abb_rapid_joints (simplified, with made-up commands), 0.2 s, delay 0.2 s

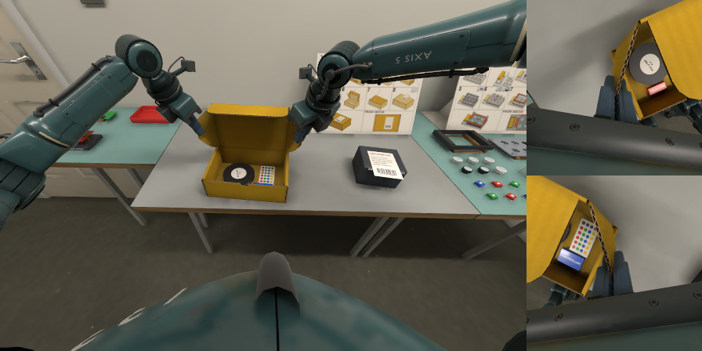R joints 121 22 -125 90 -69 51 22, 555 -74 960, 29 19 -94, 59 -81 2, 3. L joints 72 42 -53 91 74 -92 2, 565 208 969, 30 -22 -93, -63 -77 -2, 3. Torso joints 332. Base. Head 3 46. Camera 110 4 1262, 70 4 -72, 5 -100 0
T_ROB_R: MoveAbsJ [120.6,22.2,-125.3,89.7,-68.9,51.5,21.5], v10, fine, tool0;
T_ROB_R: g_MoveTo 2.7;
T_ROB_L: MoveAbsJ [72.1,41.6,-53.3,90.7,73.7,-92.4,1.6], v10, fine, tool0;
T_ROB_L: g_MoveTo 2.7;
Set_torso [332.3];
Set_base [0.0,0.0,0.0];
Set_head [2.9,45.7];

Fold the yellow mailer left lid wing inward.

T_ROB_R: MoveAbsJ [124.4,15.5,-127.8,95.8,-80.8,51.0,60.7], v150, fine, tool0;
T_ROB_R: g_MoveTo 4.2;
T_ROB_L: MoveAbsJ [69.7,41.3,-54.8,102.3,62.2,-93.3,32.9], v300, fine, tool0;
T_ROB_L: g_MoveTo 4.2;
Set_base [0.2,0.0,0.0];
Set_head [2.8,45.7];
